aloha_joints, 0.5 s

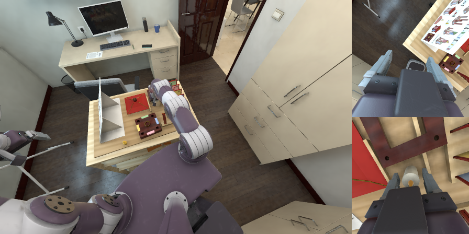R joints 11 83 8 48 -7 31 23, 613 -308 58, 18 -10 -98, -48 -88 0, 62. L joints 23 10 11 104 8 36 -19, 468 341 432, 34 5 -94, 17 -99 0, 94. Torso joints 903. Base. Head -38 60. Camera -4 -41 912, 39 -31 -87, -61 -79 0
[0.403, 0.170, 0.194, 1.810, 0.143, 0.631, -0.335, 1.00, 0.188, 1.451, 0.134, 0.831, -0.122, 0.535, 0.408, 0.66, 0.903, 0.000, 0.000, 0.000, -0.662, 1.046]

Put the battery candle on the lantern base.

[0.395, 0.169, 0.194, 1.813, 0.125, 0.633, -0.315, 1.00, 0.188, 1.440, 0.139, 0.841, -0.125, 0.534, 0.419, 0.29, 0.903, 0.000, 0.000, 0.000, -0.660, 1.046]
